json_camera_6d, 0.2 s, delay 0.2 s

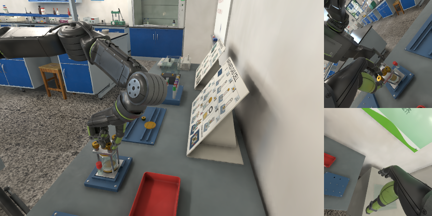R -298 16 55, -2 88 48, 90 22 -38, 96, tips 15 -12 123, 21 106 124, 4 106 125, -13 107 122, -28 104 102. L -143 98 510, -15 89 43, 87 32 -37, 11, tips 15 -34 124, 24 -60 125, 7 -61 125, -10 -40 64, -21 -39 58. Base. Camera 467, 1 -88 -48
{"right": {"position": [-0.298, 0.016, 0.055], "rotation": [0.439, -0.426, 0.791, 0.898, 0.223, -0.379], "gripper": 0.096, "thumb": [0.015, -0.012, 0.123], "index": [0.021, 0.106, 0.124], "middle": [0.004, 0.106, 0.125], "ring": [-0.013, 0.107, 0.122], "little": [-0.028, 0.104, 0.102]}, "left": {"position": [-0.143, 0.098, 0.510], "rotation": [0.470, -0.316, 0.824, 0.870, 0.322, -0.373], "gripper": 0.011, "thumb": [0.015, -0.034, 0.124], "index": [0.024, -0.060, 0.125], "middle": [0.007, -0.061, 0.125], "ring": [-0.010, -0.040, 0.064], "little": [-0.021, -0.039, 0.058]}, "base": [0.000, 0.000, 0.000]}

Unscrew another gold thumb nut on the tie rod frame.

{"right": {"position": [-0.298, 0.016, 0.055], "rotation": [0.439, -0.426, 0.791, 0.898, 0.223, -0.379], "gripper": 0.096, "thumb": [0.015, -0.012, 0.123], "index": [0.021, 0.106, 0.124], "middle": [0.004, 0.106, 0.125], "ring": [-0.013, 0.107, 0.122], "little": [-0.028, 0.104, 0.102]}, "left": {"position": [-0.143, 0.097, 0.512], "rotation": [-0.097, -0.380, 0.920, 0.991, 0.051, 0.126], "gripper": 0.000, "thumb": [0.017, -0.051, 0.119], "index": [0.023, -0.053, 0.122], "middle": [0.006, -0.053, 0.122], "ring": [-0.010, -0.040, 0.061], "little": [-0.021, -0.040, 0.055]}, "base": [0.000, 0.000, 0.000]}
